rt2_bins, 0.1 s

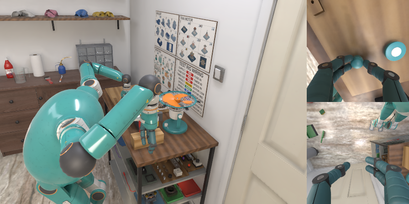R 361 -362 331, 1 0 -100, -17 99 -1, 36, tips 0 -27 145, 12 26 147, -12 26 146. L 282 502 35, -1 0 -100, 99 -14 -1, 23, tips 0 20 145, 12 -19 146, -12 -21 146. Base. Camera 287 -989 821, 12 89 -44, 99 -12 3

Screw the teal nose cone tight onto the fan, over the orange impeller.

0 128 128 128 128 128 128 183 128 128 128 128 128 128 128 128 128 136 123 142 128 128 144 238 128 128 128 128 128 128 128 128 128 128 128 128
